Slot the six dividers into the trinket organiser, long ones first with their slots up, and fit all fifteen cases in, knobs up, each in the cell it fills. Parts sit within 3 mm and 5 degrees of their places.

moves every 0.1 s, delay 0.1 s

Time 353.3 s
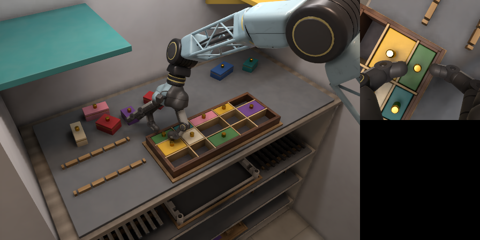C543 R486683434475589462414498551035t500467659i530623659m500525660r470623659e570565385

R491491541512492494500t500506499m500499500
R490496547513491493500t500506499
R490498548514491493500
R490499548515491494500r500501500
R490500548516491494500
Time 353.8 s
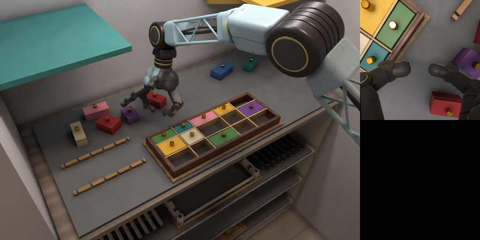C543 R482679456490597480407498537028t500473658i530624657m500524660r470624657e562574387

R490500548516491495500
R491501548516491496500
R491502547516491497500
R492503542514492497500
R494505532512494498500
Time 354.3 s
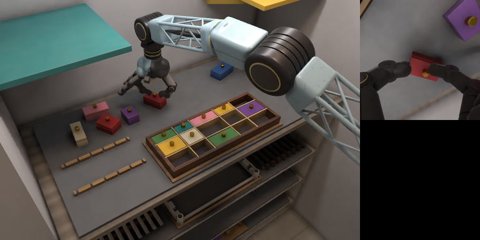C543 R477679482499600506402498521028t500473658i530624657m500524660r470625657e555590393

R496505522509496499500
R498502510
hold
hold
hold
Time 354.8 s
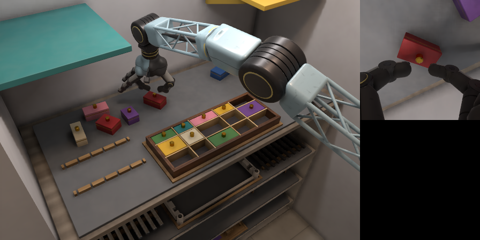C543 R476681490501599515401498516027t500473658i530624657m500524660r470625657e553597395

R500510501t500502500m500497500
R500519501500499500500t500504500m500495500e495508498
R500520501t500504500m500495500e495508498
R500513500t500504500m500495500
R501506500501500500500t500504500m500495500
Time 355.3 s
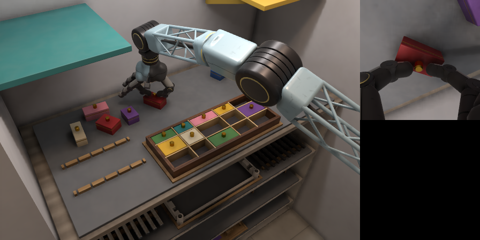C543 R475687490501599516401498515020t500477658i530624657m500520660r470625657e551599394

Rm500495500
Rt500503500m500495500
Rt500500501m500499500
Rt500502499i500498502m500494497r500498502
Rt500506496i500493506m500487493r500495505
Rt500510494i500493506m500482489r500492506
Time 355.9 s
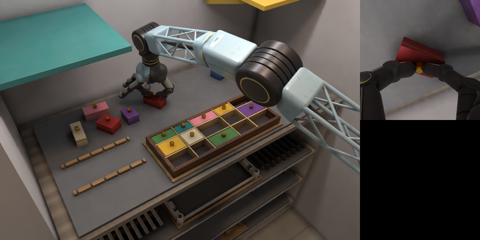C543 R476688490501599516401498515012t500480658i530624657m500515660r470625657e551599394

Ri500492506r500492507
R500499500t500511495i500492506m500483490r500492506
R500490500500498500500i500492506m500483491r500492506
R501478498499495500500i500492505r500492506
R504466490499490501500i500492505r500492505
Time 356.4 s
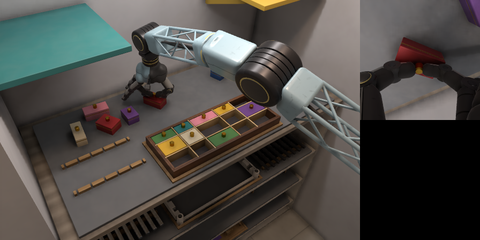C543 R476687490501599516401498514009t500481656i530613666m500513659r470613667e551599394

R507461481499486502500t500510495i500492505m500482490r500494504
R511466469499484502500i500492505r500497502e515449473
R514476461498484502500i500492504r500497502e517449469
R515487454497484502500r500498501
R517493452498484501500r500499500
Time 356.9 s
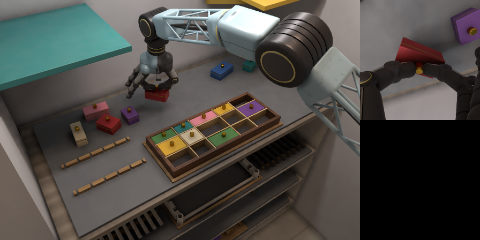C543 R480671478494599514401495489009t500481657i530601674m500513659r470605672e559576384

R517497451498483501500i500496501
R516499450497483501500r500498501
R517499452497483500500i500498501r500496502
R516499452497483500500
R515499451497483500500
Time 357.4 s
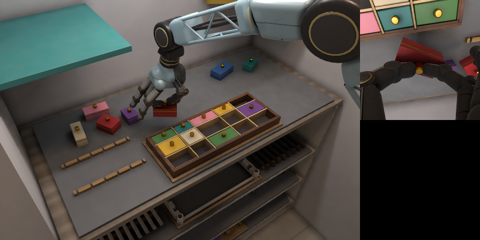C543 R489669452488599507409492459009t500481657i530595676m500513659r470602673e572555371

R516500451497483501500r500497501e521477484
R517500451496483500500
R516500451496484500500r500497501
R516501454497484500500r500496501
R515504456497484500500
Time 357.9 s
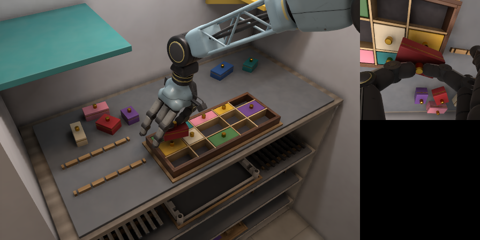C543 R497669425485599498427488433009t500481657i530595676m500513659r470597675e584542362

R510510467497487499500
R506516482498491499500
R502512494499495500500
R501504498499498500500
hold
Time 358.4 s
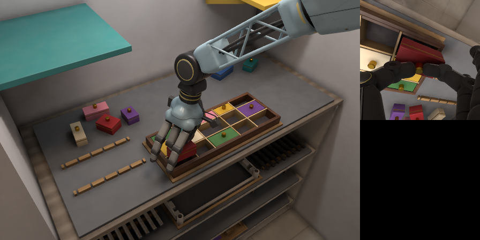C543 R502675410486599493442486419009t500481657i530595676m500513659r470594676e588539360

hold
hold
hold
R501505500500501501500
R502509501501502503500
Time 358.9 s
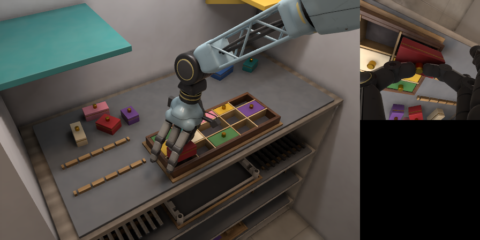C543 R502674410487599492443486419009t500481657i530595676m500513659r470594676e588540361

R501507503
R501504503501500501500
R500506500504500500500
R501510497508500501500
R500513495510500501500
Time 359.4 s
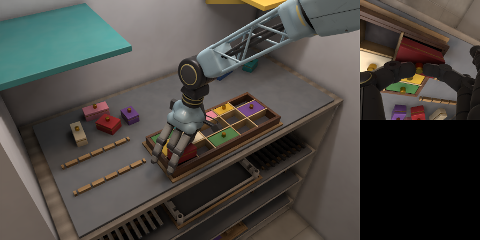C543 R502678411484599495442487420009t500481657i530595676m500513659r470594676e588540361

R500516494509500501500
R500515496507500500500
R501511498504500500500
R501506500502500500500
hold
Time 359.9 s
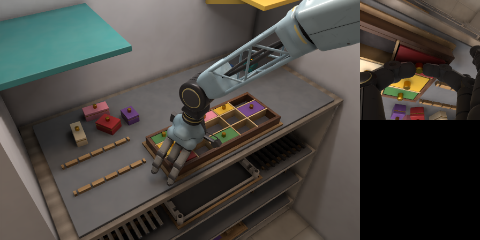C543 R502686409483598509442497419009t500481657i530595676m500513659r470594676e585540355

hold
hold
R500501500t500505498m500490495
Rt500500499m500499500
Rt500499500m500501500
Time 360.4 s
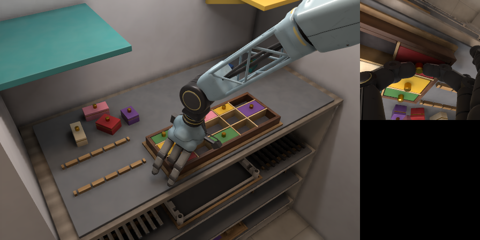C543 R502686409483598509442498419009t500481657i530595676m500514659r470594676e584540355

hold
Rt500499500
Ri500502499m500501500r500502499
Rt500495500i500505497m500506500r500506498
R500501500t500491501i500516491m500511500r500518491
Rt500491501i500520488r500520489
Rt500492502i500519488m500509500r500518488
